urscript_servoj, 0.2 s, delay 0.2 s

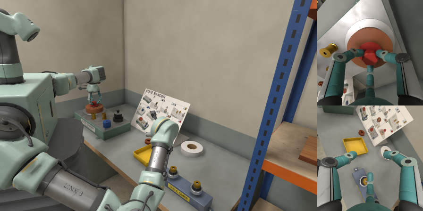R joints 55 25 -47 105 -130 77 -123, 538 39 1042, 25 78 -57, 95 -30 0, 72, tips 0 -44 147, 38 22 147, -38 22 147. L joints 89 48 101 57 -66 -97 -139, 225 784 944, 0 0 -100, -44 90 0, 34, tips 0 25 145, 22 -12 145, -22 -12 146. Torso joints 410. Base. Camera 286 -676 1486, 28 89 -36, 96 -28 5
servoj([0.9524, 0.4329, -0.8273, 1.8384, -2.2620, 1.3502, -2.1480]) # right
rq_move(126) # right
set_thumb([0.000, -0.044, 0.147]) # right
set_index([0.038, 0.022, 0.147]) # right
set_middle([-0.038, 0.022, 0.147]) # right
servoj([1.5559, 0.8415, 1.7708, 0.9932, -1.1499, -1.6858, -2.4274]) # left
rq_move(194) # left
set_thumb([0.000, 0.025, 0.145]) # left
set_index([0.022, -0.012, 0.145]) # left
set_middle([-0.022, -0.012, 0.146]) # left
set_torso([0.410])
set_base([0.000, 0.000, 0.0000])

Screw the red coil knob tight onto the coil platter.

servoj([0.9518, 0.4326, -0.8277, 1.8376, -2.2623, 1.3496, -2.1484]) # right
set_thumb([0.000, -0.044, 0.146]) # right
servoj([1.5155, 0.8367, 1.7496, 0.9938, -1.0743, -1.7293, -2.9929]) # left
rq_move(221) # left
set_thumb([0.000, 0.011, 0.140]) # left
set_index([0.004, -0.002, 0.137]) # left
set_middle([-0.003, -0.005, 0.138]) # left
set_base([0.000, 0.000, -0.0001])
